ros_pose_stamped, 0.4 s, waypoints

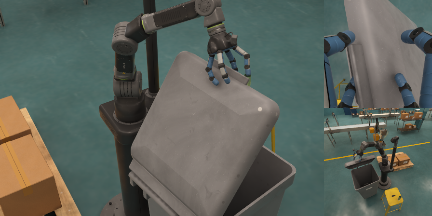R 537 168 1294, 60 1 -80, -59 -68 -44, 97, tips 0 -57 147, 57 0 147, 0 57 147, -56 1 147. Camera 1562 -626 2183, -70 36 -62, 48 88 -4
pose: {position: {x: 0.5370, y: 0.1678, z: 1.2939}, orientation: {x: -0.871, y: 0.379, z: -0.286, w: 0.130}}
gripper: {position: 0.0974}
thumb: {thumb_x: 0.0000, thumb_y: -0.0565, thumb_z: 0.1468}
index: {index_x: 0.0569, index_y: 0.0000, index_z: 0.1468}
middle: {middle_x: 0.0000, middle_y: 0.0569, middle_z: 0.1468}
ring: {ring_x: -0.0557, ring_y: 0.0005, ring_z: 0.1468}

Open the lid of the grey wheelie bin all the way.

pose: {position: {x: 0.5543, y: 0.0565, z: 1.3479}, orientation: {x: -0.856, y: 0.409, z: -0.228, w: 0.218}}
gripper: {position: 0.0975}
thumb: {thumb_x: 0.0000, thumb_y: -0.0567, thumb_z: 0.1472}
index: {index_x: 0.0573, index_y: 0.0000, index_z: 0.1468}
middle: {middle_x: 0.0000, middle_y: 0.0573, middle_z: 0.1468}
ring: {ring_x: -0.0503, ring_y: 0.0024, ring_z: 0.1465}
